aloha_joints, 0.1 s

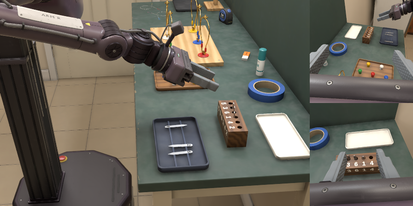R joints 78 108 -103 131 -4 -25 -92, 491 -402 166, 88 -4 -47, -4 -100 1, 50. L joints 32 50 -10 118 -64 18 -120, 480 84 314, 25 -92 -29, -97 -24 -9, 110. Torso joints 711. Camera 308 -1205 615, 4 84 -53, 100 -6 -2
[0.555, 0.879, -0.181, 2.063, -1.116, 0.314, -2.088, 1.00, 1.358, 1.889, -1.798, 2.283, -0.062, -0.441, -1.607, 0.46, 0.711]

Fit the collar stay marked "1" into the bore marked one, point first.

[0.556, 0.879, -0.181, 2.063, -1.116, 0.313, -2.088, 1.00, 1.375, 1.905, -1.746, 2.295, -0.176, -0.431, -1.550, 0.46, 0.711]
